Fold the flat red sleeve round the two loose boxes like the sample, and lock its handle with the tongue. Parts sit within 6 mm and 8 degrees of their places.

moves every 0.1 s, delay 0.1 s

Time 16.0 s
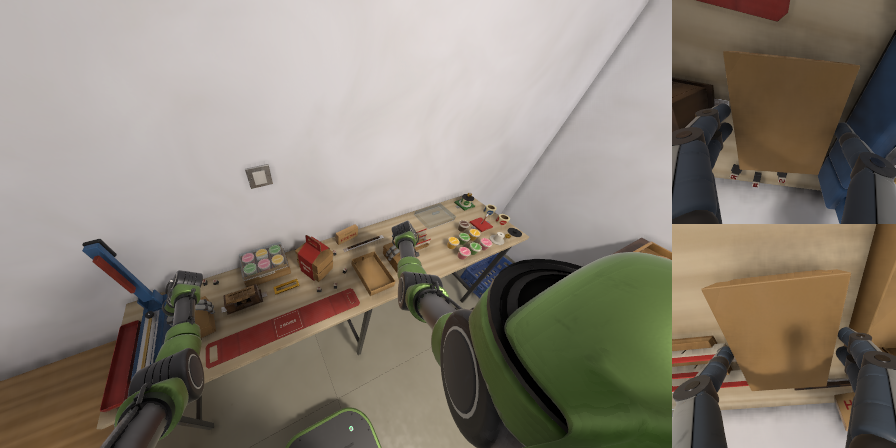C545 R578723415492598519408500462110t500437648i512564648m488564648e553639317 L357723337496600508413500451110t500563647i512436648m488436648e412639268

R500501498500500500500t500492497i500505498m500505498 L500502499
Rt500492497i500505498m500501498 Lt500498499i500502499m500502499
Rm500500499 Lt500492500i500509500m500509500
Rm500497499 Lt500498500i500501500m500501500
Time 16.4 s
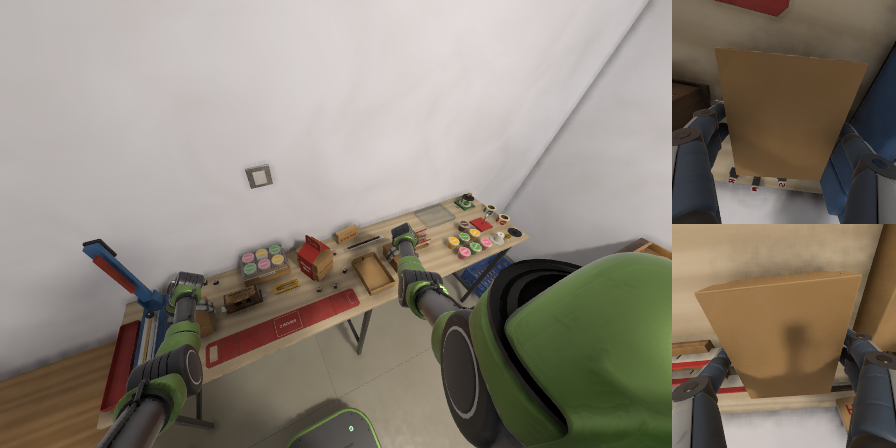C545 R578724415492598519408500462117t500432646i512567647m488565647e553638317 L357724337496600508413500451116t500567646i512434647m488434647e412638268

Rm500496500 Lt500494501i500504501m500504501
Rm500496500 Lt500498500i500501500m500501500
Rt500503501i500498500m500499500 Lt500496500i500504500m500504500
Rt500507502i500495501m500497501 Lt500495500i500505500m500505500
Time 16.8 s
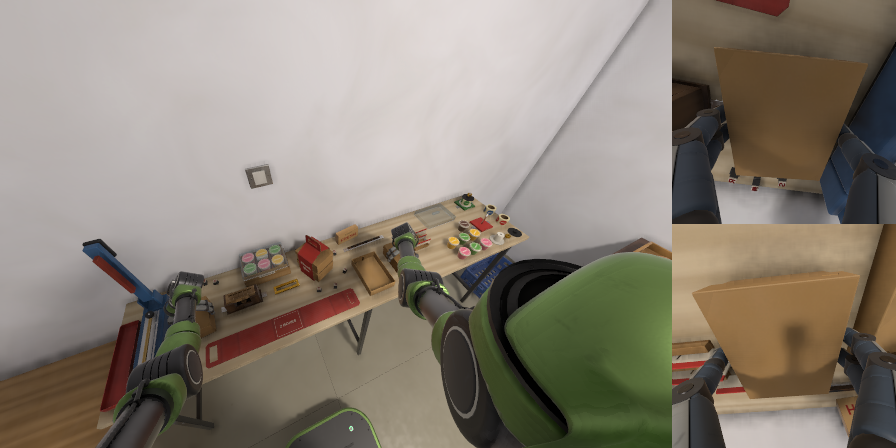C545 R578724415492598519408500462117t500431645i512568646m488561647e553638317 L357724337496600508413500451106t500562646i512438647m488438647e412638268

Rt500506500i500495500m500498500 Lt500492501i500506501m500506501
Ri500495500
Rt500497499i500496499m500501499 Lt500491501i500507501m500507501
Rt500499500i500501500m500500499
